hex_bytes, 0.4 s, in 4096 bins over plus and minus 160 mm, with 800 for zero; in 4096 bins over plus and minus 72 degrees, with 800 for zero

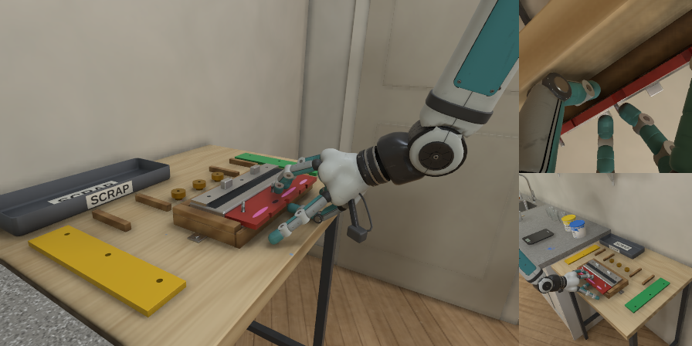R 60 221 525, -74 51 44, -43 -86 26, 30, tips 0 -23 147, 113 -36 129, 13 19 147, -13 19 147, -113 -37 129. Base. Camera 258, 1 32 95, 100 -3 0

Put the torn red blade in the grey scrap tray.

7FD803808800800800DDB8008467FF8008008007D67C57F98327C47F9800800800800800800
